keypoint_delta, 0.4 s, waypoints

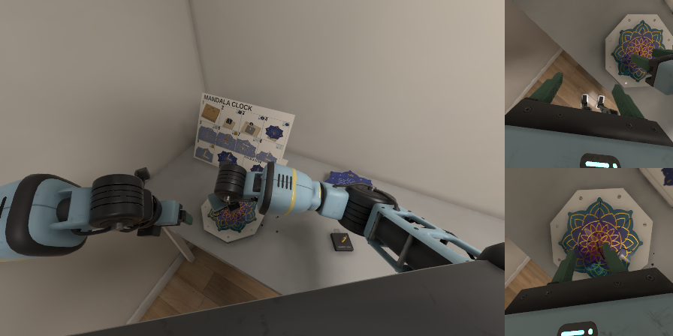R -84 524 333, -16 94 30, 87 -1 49, 50. L -220 443 231, -2 95 32, 100 0 5, 92. Base. Head -9 46. Camera 595, 0 72 70, 100 0 0

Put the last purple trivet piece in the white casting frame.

R549440471461499467520498531 L500500500 B500500500 E499500
